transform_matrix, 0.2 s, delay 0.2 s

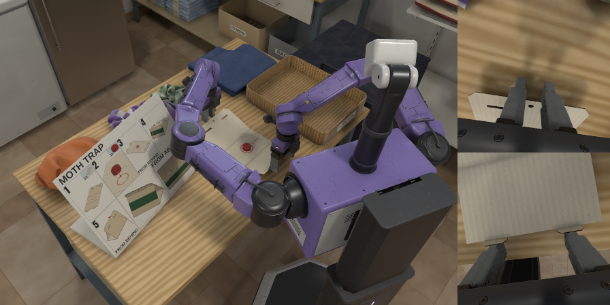R 325 57 850, -1 -1 -100, 47 -88 0, 79. L 623 218 844, 1 0 -100, 47 -88 0, 24. Base. Camera -446 565 1921, 61 -25 -75, -37 -93 1
right matrix: 0.881 0.472 -0.011 0.325 0.472 -0.881 -0.008 0.057 -0.014 0.002 -1.000 0.850; gripper: 0.079
left matrix: 0.881 0.472 0.006 0.623 0.472 -0.881 0.004 0.218 0.007 -0.001 -1.000 0.844; gripper: 0.024
base: 0.000 0.000 0.000

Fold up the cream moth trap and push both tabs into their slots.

right matrix: 0.877 0.473 0.087 0.338 0.470 -0.881 0.053 0.064 0.101 -0.005 -0.995 0.871
left matrix: 0.879 0.472 0.068 0.596 0.471 -0.882 0.038 0.202 0.077 -0.001 -0.997 0.892
